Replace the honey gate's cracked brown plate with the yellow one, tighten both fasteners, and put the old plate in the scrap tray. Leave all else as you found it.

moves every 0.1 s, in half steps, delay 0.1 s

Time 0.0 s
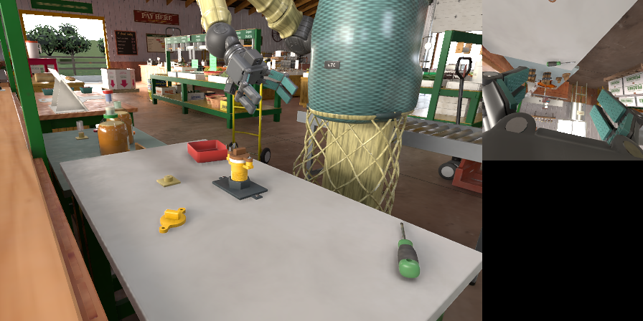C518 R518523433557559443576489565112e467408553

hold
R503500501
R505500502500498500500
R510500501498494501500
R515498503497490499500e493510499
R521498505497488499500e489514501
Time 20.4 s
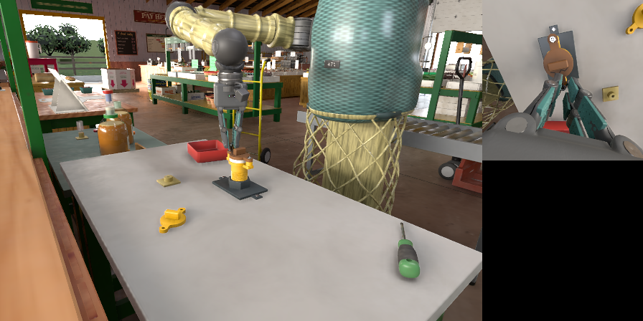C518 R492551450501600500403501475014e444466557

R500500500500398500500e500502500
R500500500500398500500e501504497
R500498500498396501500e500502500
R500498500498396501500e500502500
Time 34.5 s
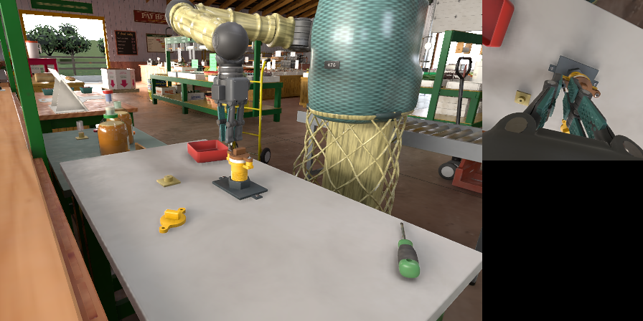C518 R492548450500600500558500418014e444463558

R500500500500600500500e503494496
R500500500500602500500e503498496
R500500500502602499500e500500500
R500500500500602500500
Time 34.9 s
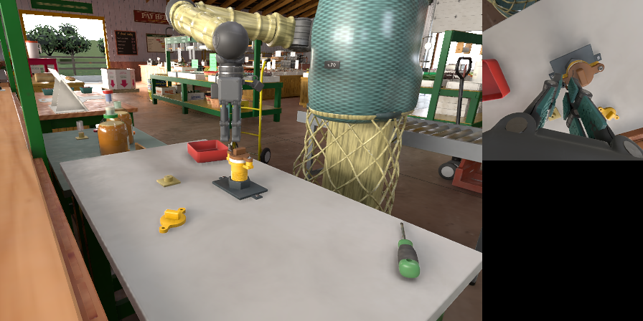C518 R492548450500600500486500401014e445462557

R502500499500600500500e503492496
R502498499500600500500
R500498500502602499500e499494503
R500498500502602499500
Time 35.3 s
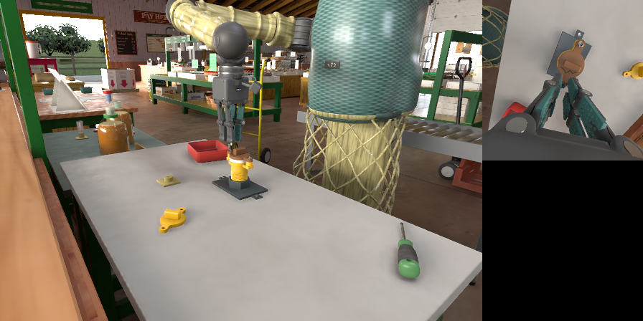C518 R492548450500600500421500438014e445460557

R500502500500602500500e500498500
R502500499500602500500
R503502501499602498500e502494499
R500498500500600500500e502492499
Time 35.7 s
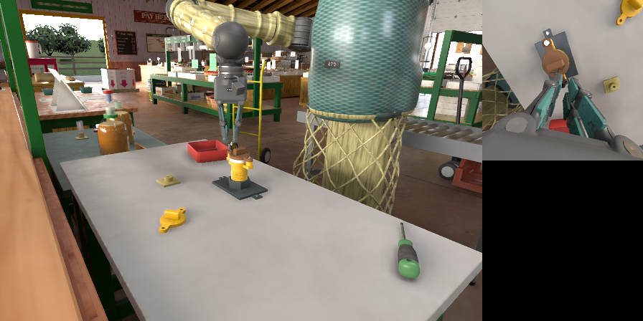C518 R492548450500600500400500510014e445458557

R500498500502600499500
R502498499502602499500e503492496
R502500499500602500500
R500502500500602500500e502492499
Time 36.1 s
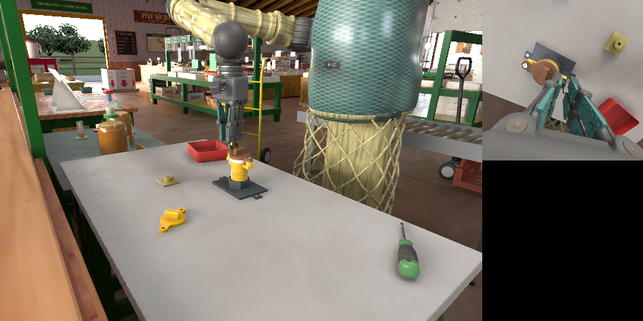C518 R492547450500600500435500576014e446456556

R500498500500602500500
R503500501500600500500e502492499
R502504499500584500500
R500518500499552498500
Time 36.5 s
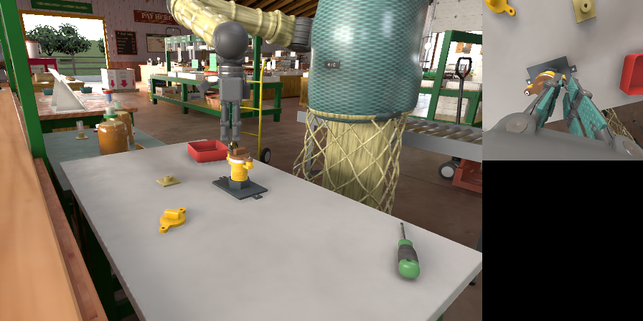C518 R492548450500600500504500600014e446454556

R500520500499524498500
R500512500500508500500
hold
R502498499500500500500
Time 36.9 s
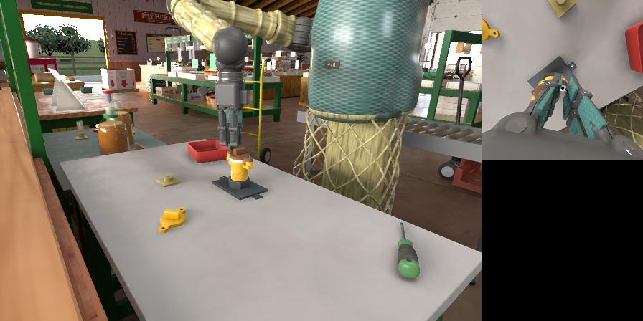C518 R492551450500600500529500596014e447454555

hold
R500500500500476500500e498508501
R501500502500434500500e496512505
R501500502500406500500e498510501
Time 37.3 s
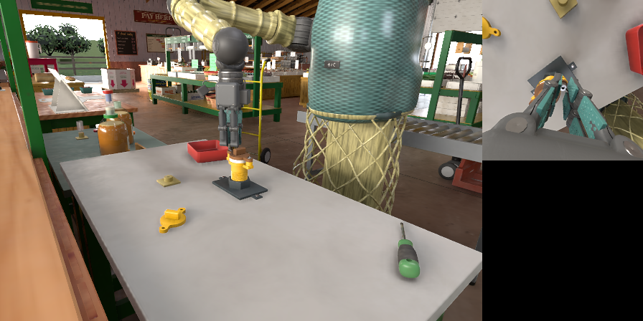C518 R492551450500600500523500597014e446455555

R500500500501396502500e499512498
R500500500501396502500
R500500500500396500500e498510501
R502500499498394501500e496514505
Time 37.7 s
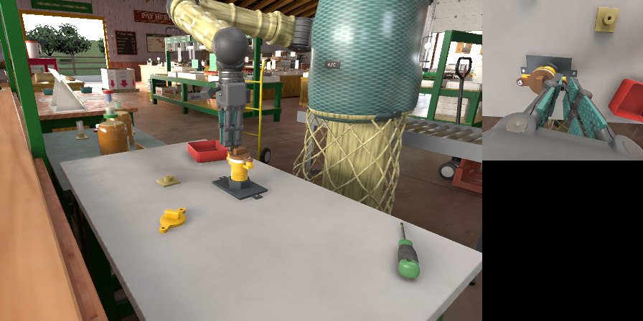C518 R492551450500600500451500587014e446457555

R500500500498394501500e496514505
R500500500500396500500
R502500499500396500500e497508504
R502498499500394500500e497510504
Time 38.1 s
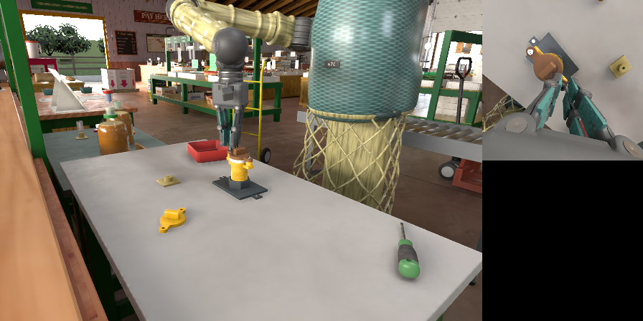C518 R492551450500600500404500527014e445459556

R501500502500394500500e497510504
R500498500498394501500e497508504
R500500500498396501500e497508504
R500500500501396502500e501506497
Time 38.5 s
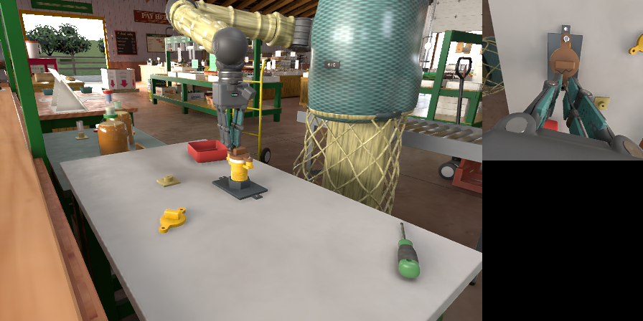C518 R492551450501600500413500451014e445461557

R500500500501394502500e501506497
R502500499500394500500e497508504
R500500500500396500500
R501500502500396500500e497508504
